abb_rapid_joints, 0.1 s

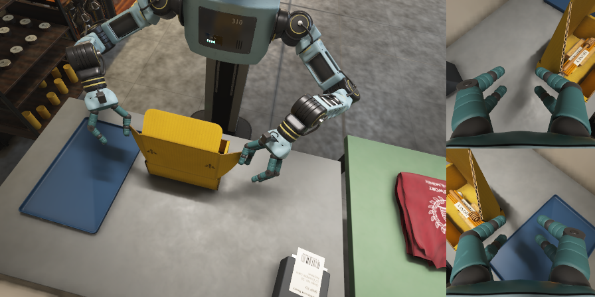R joints 39 55 -22 109 -107 76 -101, 559 -237 966, 54 42 -73, 68 -73 8, 47, tips 18 -30 130, 19 33 131, -19 33 131, -19 -33 131. L joints 50 50 -35 107 72 -73 81, 572 177 966, 51 -46 -73, -73 -68 -8, 47, tips 18 30 131, 19 -33 131, -19 -33 131, -19 33 131. Torso joints 615. Base. Camera 925 109 1603, -53 -3 -85, -20 98 9
T_ROB_R: MoveAbsJ [39.5,54.6,-22.0,109.3,-106.6,75.9,-101.4], vmax, fine, tool0;
T_ROB_R: g_MoveTo 47.4;
T_ROB_R: Set_thumb [18.3,-30.1,130.5];
T_ROB_R: Set_index [18.6,33.4,130.9];
T_ROB_R: Set_middle [-18.6,32.9,130.7];
T_ROB_R: Set_ring [-18.6,-32.8,131.1];
T_ROB_L: MoveAbsJ [50.2,50.1,-35.3,106.6,72.3,-73.4,81.4], vmax, fine, tool0;
T_ROB_L: g_MoveTo 47.1;
T_ROB_L: Set_thumb [18.3,30.4,130.6];
T_ROB_L: Set_index [18.6,-32.8,131.1];
T_ROB_L: Set_middle [-18.6,-32.6,131.0];
T_ROB_L: Set_ring [-18.6,32.5,131.1];
Set_torso [614.6];
Set_base [0.0,0.0,0.0];

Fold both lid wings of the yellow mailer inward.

T_ROB_R: MoveAbsJ [38.4,54.3,-23.7,115.5,-109.3,75.9,-96.1], vmax, fine, tool0;
T_ROB_R: g_MoveTo 53.3;
T_ROB_R: Set_thumb [18.3,-35.4,131.5];
T_ROB_R: Set_index [18.6,33.5,131.0];
T_ROB_R: Set_middle [-18.6,33.2,130.8];
T_ROB_R: Set_ring [-18.6,-33.2,130.6];
T_ROB_L: MoveAbsJ [49.6,49.1,-36.8,112.0,69.5,-74.3,86.6], vmax, fine, tool0;
T_ROB_L: g_MoveTo 52.5;
T_ROB_L: Set_thumb [18.8,35.8,131.6];
T_ROB_L: Set_index [18.6,-32.9,130.6];
T_ROB_L: Set_middle [-18.6,-33.4,131.1];
T_ROB_L: Set_ring [-18.6,32.9,131.2];
Set_base [0.1,-0.2,0.0];
